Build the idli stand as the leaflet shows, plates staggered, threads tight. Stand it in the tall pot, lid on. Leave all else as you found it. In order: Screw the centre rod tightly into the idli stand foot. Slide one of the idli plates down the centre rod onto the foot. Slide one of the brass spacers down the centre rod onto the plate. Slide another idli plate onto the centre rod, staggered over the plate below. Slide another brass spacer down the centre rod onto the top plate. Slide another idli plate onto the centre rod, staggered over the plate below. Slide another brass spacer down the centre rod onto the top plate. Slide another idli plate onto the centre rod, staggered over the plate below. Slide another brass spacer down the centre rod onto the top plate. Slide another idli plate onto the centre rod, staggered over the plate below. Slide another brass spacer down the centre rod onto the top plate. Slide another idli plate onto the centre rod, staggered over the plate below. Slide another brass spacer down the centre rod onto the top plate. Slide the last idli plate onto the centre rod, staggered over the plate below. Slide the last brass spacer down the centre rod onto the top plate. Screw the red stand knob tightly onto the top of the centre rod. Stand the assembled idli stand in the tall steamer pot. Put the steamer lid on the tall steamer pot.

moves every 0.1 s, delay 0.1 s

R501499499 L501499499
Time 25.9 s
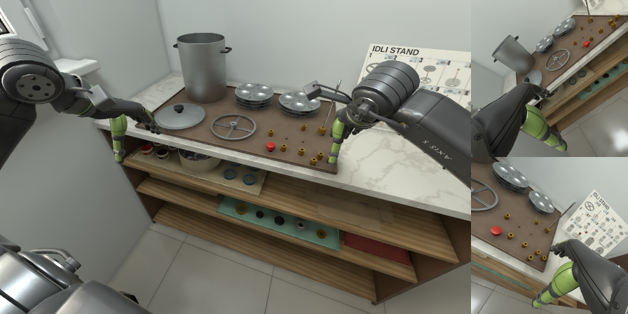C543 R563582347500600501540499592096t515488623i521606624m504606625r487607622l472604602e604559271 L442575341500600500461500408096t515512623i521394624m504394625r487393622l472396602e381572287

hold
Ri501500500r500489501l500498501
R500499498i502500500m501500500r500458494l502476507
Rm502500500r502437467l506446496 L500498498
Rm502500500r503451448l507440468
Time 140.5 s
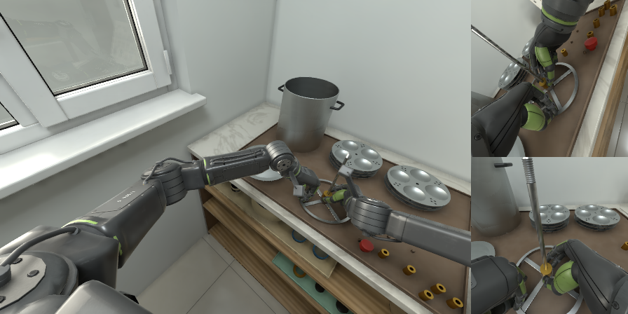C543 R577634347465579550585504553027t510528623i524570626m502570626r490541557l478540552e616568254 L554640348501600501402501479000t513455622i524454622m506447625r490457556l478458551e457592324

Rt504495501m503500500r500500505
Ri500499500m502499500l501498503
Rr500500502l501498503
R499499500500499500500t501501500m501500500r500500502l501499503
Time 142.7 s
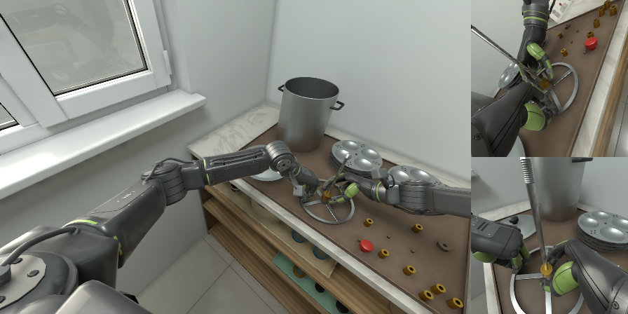C543 R577634348438579504511504599031t515523624i524570625m506569625r490540566l479539559e608547265 L554640348501600501402501479000t513455622i524454622m506447625r490457556l478458551e457592324

R500499499t500504500i500495500m500496500
Ri500495500m500501500
Rt500504500i500500499
Ri499497499m500497499
Rt502517495i498489497m500489497r500500498l500501498
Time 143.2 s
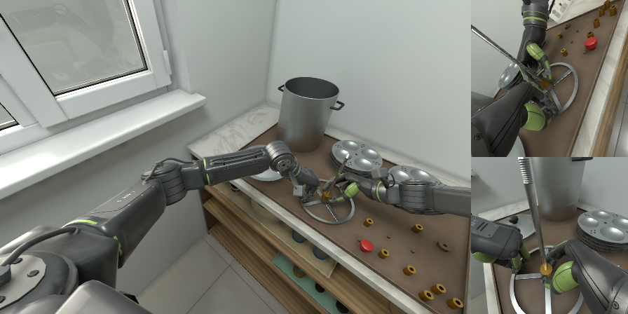C543 R577634348438579503511505599025t515528624i524567626m506568625r490540566l479539559e608547265 L554640348501600500402501479000t513455622i524454622m506447625r490457556l478458551e457592323

R499499499500504500500t503530488i497481494m499483493r500500497l501500497
R499499497500515500500t504535483i497478492m499481491l501500497
R498499496501525499500m499482492r500500497l501501497
R497500495500529499500t507535484m499480491r500500497l501500498
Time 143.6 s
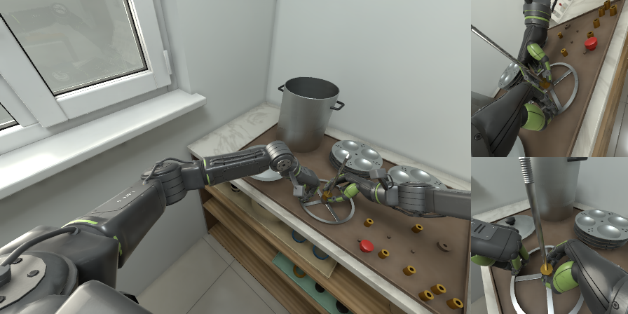C543 R577634347439579509521504598020t513530624i524565625m506566625r490540563l479539557e611547262 L554640348501600500402501479000t513455622i524454622m506447625r490457556l478458551e457592323

R498501495499530500500r500500497l500500498
R498501496499531500500t511532486i497478492m500478490r500500497l500500498
R498501496500532500500
R497501497501531500500t513531486i495478491r500501497l500501498
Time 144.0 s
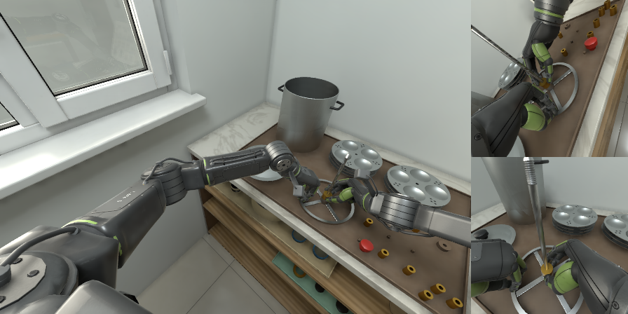C543 R576633347449579534561505579018t509533622i525565626m506567626r491540560l479539554e619561251 L554640349501600501402501479000t513455622i524454622m506447625r490457556l478458551e457592324

R497500498501525500500e490515512
R496501499500514500500t515532486i494478491
R497501500500505500500r499501499l500501499
Rt518532486m497481490
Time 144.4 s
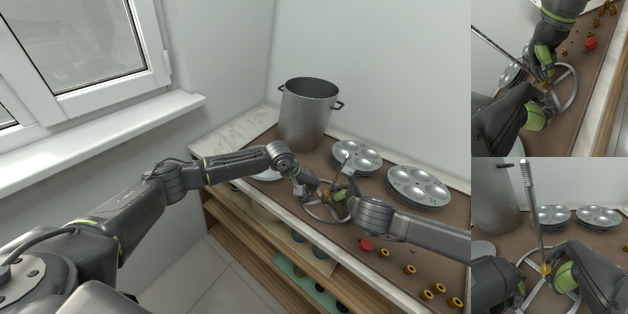C543 R577633347464579550584504554016t507533622i525564626m508564625r491541557l479540552e617568253 L554640349501600501402501479000t513455622i524454622m506447625r490457556l478458551e457592324

hold
Rt511522492i498485495m499489495
Rt502505499i499496499m501498500
Rt499499500i500502500m502503501
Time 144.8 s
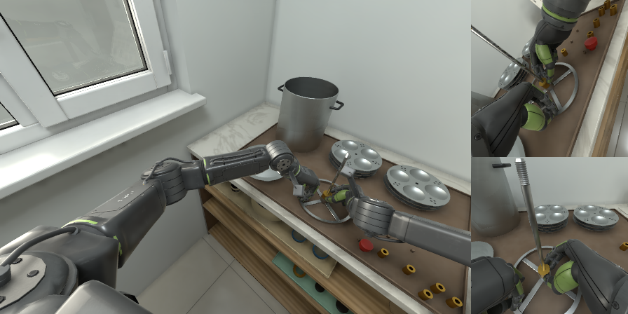C543 R578633346465579550585504553015t510533622i524564626m506562624r490542556l478541551e617568254 L553640349500600501402501479000t513455622i524454622m506447625r490457556l478458551e457592324

Rt499497500i499504500m501505501
Rt501493500i500506500m501508500r500499501l500499501
Rt504490501i500508500m500510500r500500503l500499504
Rt505492501i500504499m499507500r500499504l500499503
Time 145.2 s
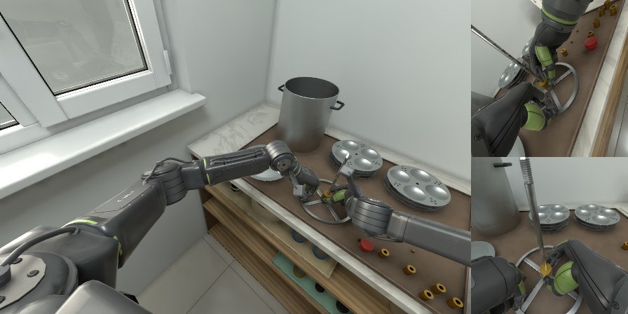C543 R577633347465579550585504553027t509527623i524570626m508569625r490541557l478541552e617568254 L554640348501600500402501479000t513455622i524454622m506447625r490457556l478458551e457592324

Rt504496501m499502500r500499507l501499506
Ri500499500l501499504
Rr500500504l501499504
R499499500500498500500r500500502
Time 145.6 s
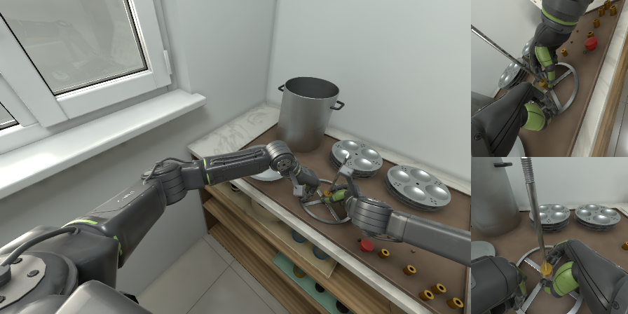C543 R577634347465579550585504553037t514521624i524573625m507573625r490540564l479539558e617568254 L554640348501600501402501479000t513455622i524454622m506447625r490457556l478458551e457592324

R500499500500491500500t501500500l500500501
R502499501500482500500
R502500501500471500500
R501500502500464501500
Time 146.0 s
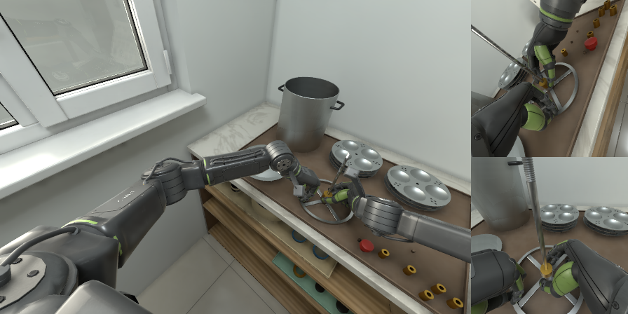C543 R577634347455579542572504569036t515521624i524572625m507573625r490540566l478539559e618567252 L554640348501600501402501479000t513455622i524454622m506447625r490457556l478458551e457592324

R501499502500467501500
R501497503501473500500
R502496504501477500500e472457534
R502495504501479500500e474475529
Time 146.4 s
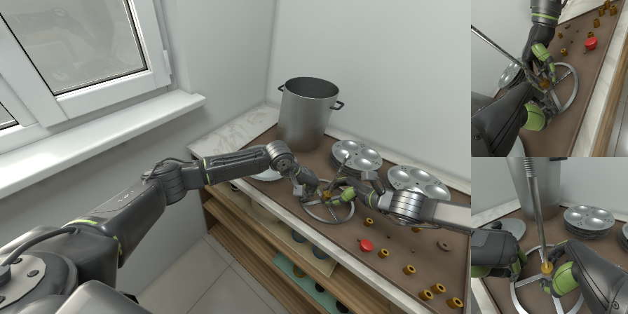C543 R577634348441579518533504594036t515521624i524572625m507573625r490540566l478539559e616552257 L553640348500600501402501479000t513455622i524454622m506447625r490457556l478458551e457592324

R500497501500482500500e484494517
R499500499499488500500
R499501498499494500500
hold
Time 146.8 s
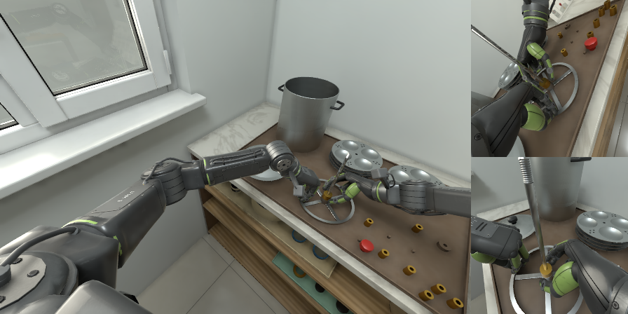C543 R577633348439579503511504599036t515521624i524572625m507573625r490540566l478539559e608546265 L554640348501600501402501479000t513455622i524454622m506447625r490457556l478458551e457592324

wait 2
Rt500504500i500495500m500495500
hold
Ri500495500m500495500
Rt500503500i500495500m500495500
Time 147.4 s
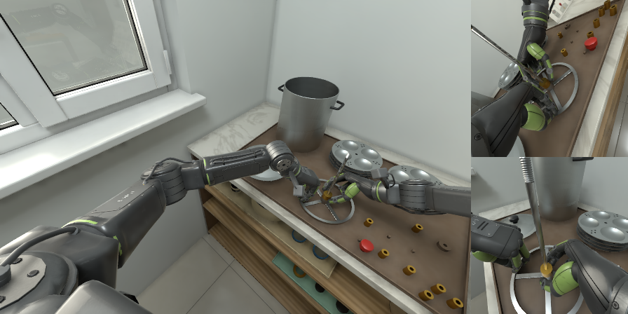C543 R577634347438579503510504599030t515524624i524569625m507569625r490540566l478539559e608546265 L554640348501600501402501479000t513455622i524454622m506447625r490457556l478458551e457592324

Ri500499500m500498500
Rt500503501m500501500
R499499498t500503501
R499499498501502500500t500504500
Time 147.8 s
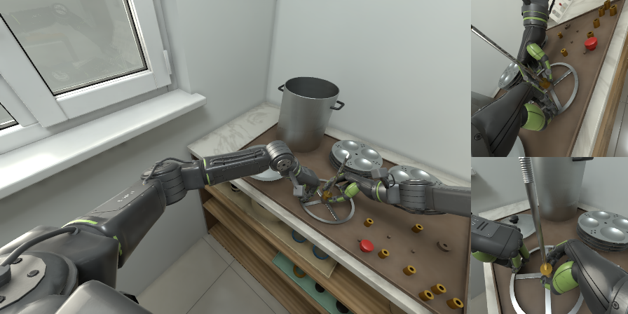C543 R577634347438579503510504599025t515527625i524567626m507568625r490540566l478539559e608546265 L554640348501600500402501479000t513455622i524454622m506447625r490457556l478458551e457592323

R499499498501512500500t500506500
R499499497500523500500t501508498i499495499m499496499
R497500496500528500500t502522492i498488496m499489496r500501498l500501498
R496500495499530500500t505535484i497481494m499483493r500500497l501500497
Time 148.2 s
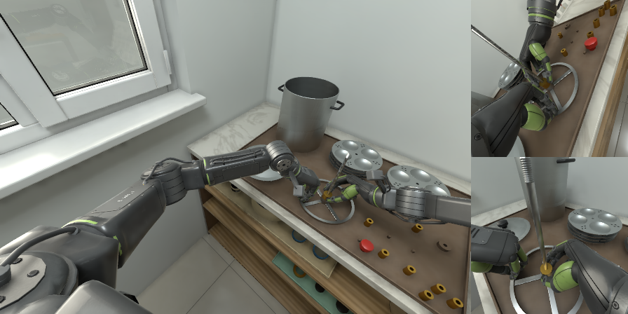C543 R577634347441579518533504594022t514530625i524567626m506567625r490540566l478539559e613548260 L554640348501600501402501479000t513455622i524454622m506447625r490457556l478458551e457592324

R497500496499532500500t507537482i497480493m499482492r500500497l501501497e512540480
R498500497500532499500t509534484i497479493m499481492r500500497l501501498
R499500497500531499500t512533485i497479492m499480491r500500497l501501498
R499500498501528500500t514531485i496478491r500500497l500500498
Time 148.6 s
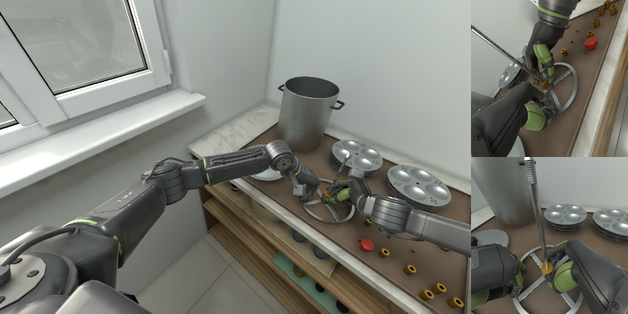C543 R577633347455579542572504569017t508535622i525567626m505567625r490540562l479540556e619563251 L554639349501600501402501479000t513455622i524454622m506447625r490457556l478458551e457592324

R498500500501517500500t514532485r500500497l500500498
hold
Rt515532485m500485493r500501498l500501498
hold
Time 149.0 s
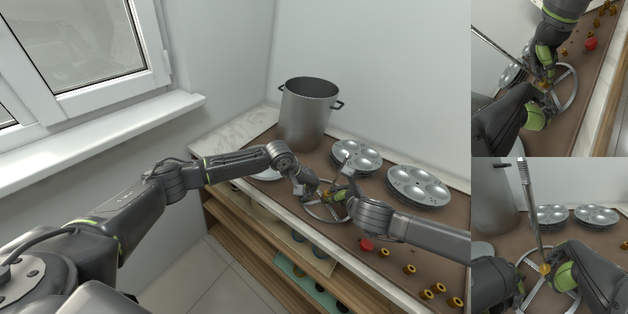C543 R577633346465579551585504553015t508534623i523566625m505564624r490541558l479541553e617568254 L554639349500600501402501479000t513455622i524454622m506447625r490457556l478458551e457592324

Rt512525490i498484495m500489495 Lt506472484i496509495
Rt504509498i499494499m500496499l500499500 Lt505481490i497504497m500510493r500501502l500501501
Rt500499500i500501500m500501500r500499501l500499501 Lt503500499i500492501m500498498r500501504l501502505
Rt500497500i500503500m500503500 Lt503515503i503483503m500490501r500503507l500501506
Rt500496500i500505500m500506500 Lt503516503i502484503m500489501r500502507l501501507
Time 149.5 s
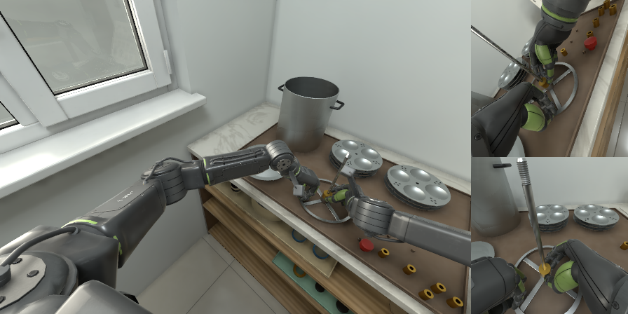C543 R577633347465579551585504553019t508532623i524567626m505564624r490540558l478540553e617568254 L553640349500600501402500479000t512455621i522452622m506445623r490458559l478460554e457592324

R498500501t504488501i500509500m501510501r500500502l500500503 Lt502514503i501488503m500492502r500501505
Rt507487501i500505500m501506501
Rt507491501i500501500r500501504l500500503 Lt500502500r500500502
Rt503498501r500500504 Li500498500r500500501
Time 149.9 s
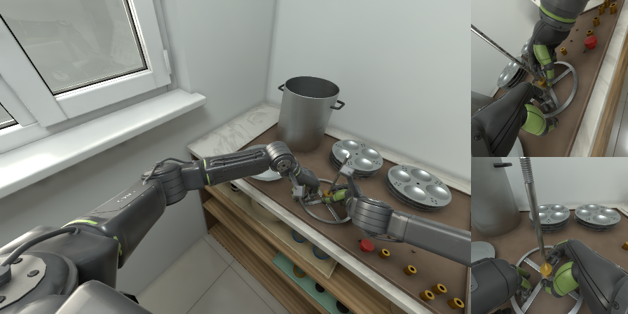C543 R577633347465579551585504553039t513520624i524575626m506573625r490540560l478540556e617568253 L553640348500600500402500479020t515471624i524437625m506436626r490460565l479461559e457592323

Rt501501500r500500504l500500502
Rt500502500
Rr500500502l501499503
Rl501499502
hold
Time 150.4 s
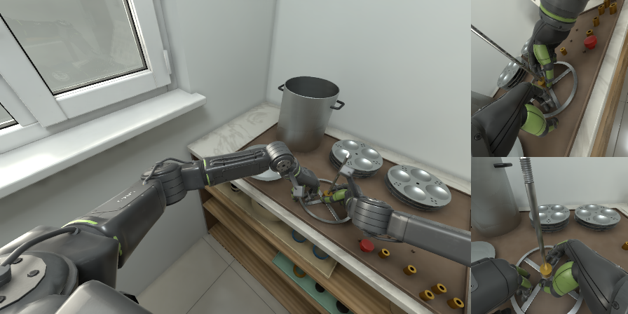C543 R577633347465579551585504553038t515520624i524574626m506573625r490540566l479539559e617568253 L553640348500600500402500479021t515471624i524435625m506436626r490460566l479461559e457592323

hold
R503493492 L499489499i500501500
R507487486t500505500i500494500m501495500 L499480500500498499500t500496500i500504500m500504499
R508482484 L499474505500491496500i500504500
R506478486t500505500i500494500m500495500 L499473511501483492500t501492498i499503499m500505498r500500499
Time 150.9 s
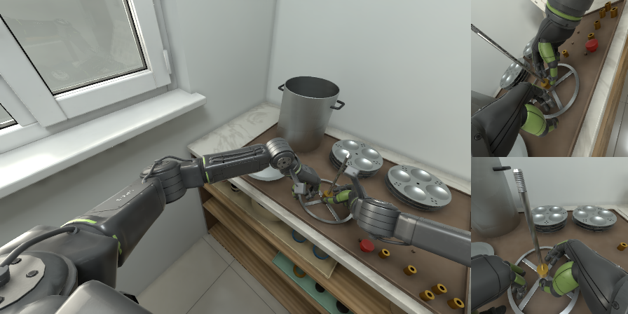C543 R578630344465579551585504553035t515521624i524572626m506572625r490540566l479539560e619566250 L553636348501600500403501478019t515470624i524437625m506436625r490460566l479461559e457591324

R504474492t500504500i500495500m500495500 L499469519501475487500t500498500i500501500m500501500r500500501
R501474497t500504500 L498466524501468484500t501490497i499505499m500504499r500500499l500500499
R499478500t500501500m500499500 L498463526501464483500t502481492i499510496m500509496r500500497l500500497
R498485500t501508498i499495498m500496498r500500499l500500499 L499461527501463482500t500498500i500501500m500501500r500500499l500501500
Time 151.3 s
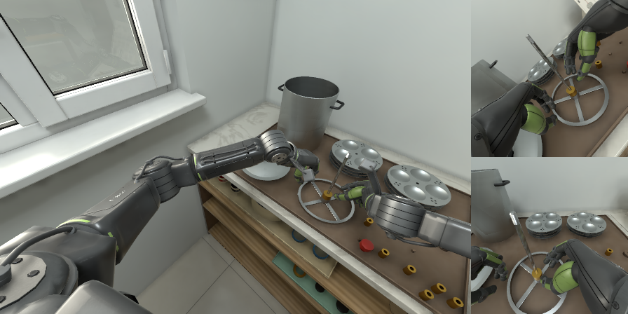C543 R581620340465579551585504553022t515527624i524565626m507565625r490540566l479539560e622561246 L554623357517598505418517445008t516463623i523440625m506441624r490460566l479461559e452592324

R499492499t500500499i500499500m500499500r499500500l501500500 L500461527502463482500t498510504i501495502m500495502r500500501l500500501
Rt500506499i500497499m500497499r500500499l500500499 L501461526502463482500m500494503r500500502
Rt501510497i499495498m499495498r500500497l500500498 L501464524501465483500e529501495
Rt501514496i499493498m499493497l501500497 L501467522501467484500e532496496
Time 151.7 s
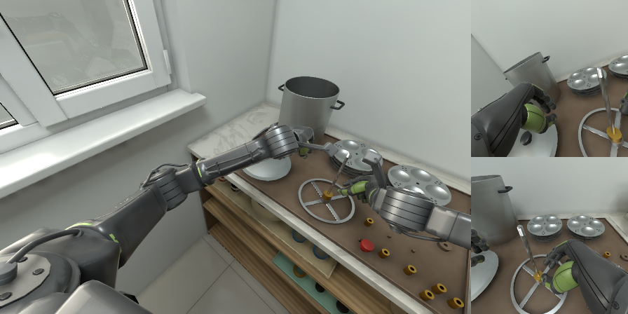C543 R580616340465579551585504553016t515531623i524562625m507563625r490540565l479539559e623559245 L554606370535591523467535412009t515464624i524440625m506440625r490460565l478461559e458596321

Rt499495502i501504501m500503501r500500502l500500501 L501470520502471486500
Rr500500502 L501476516501475488500
Rt499490503r500500502 L500480513501480491500
Rm500502501r500500501 L500484510501484493500
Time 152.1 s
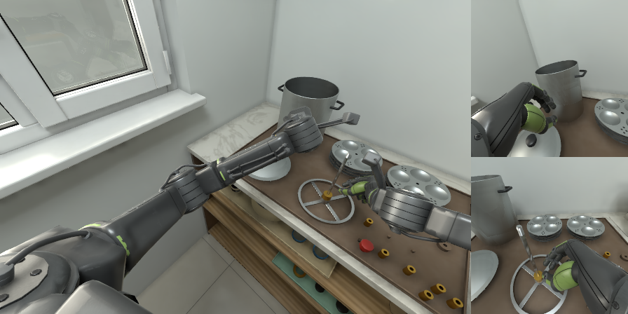C543 R580617340465579551585504553013t515534624i524562625m506562624r490540565l479539559e622559245 L555594380540582541516538409011t515466624i524440625m506440625r490460566l478461559e471594319

L499488507501489495500
L499492504500493497500
L499496501500496498500
hold
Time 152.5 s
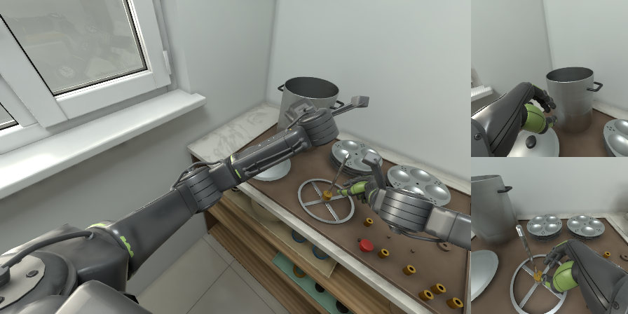C543 R580617340465579551585504553018t515530624i524563625m506564625r490540566l478539559e622559245 L555589383538579549535537414011t515466624i524440625m506440625r490460566l478461559e478592319

hold
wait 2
L498499500
L497499501
hold
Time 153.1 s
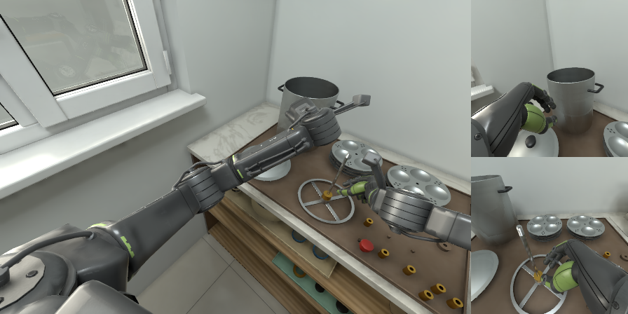C543 R580617340465579551585504553018t515530624i524563625m506564625r490540566l478539559e622559245 L555588384538578550536537414011t515466624i524440625m506440625r490460566l478461559e479591318

hold
hold
B502501496
B506503486
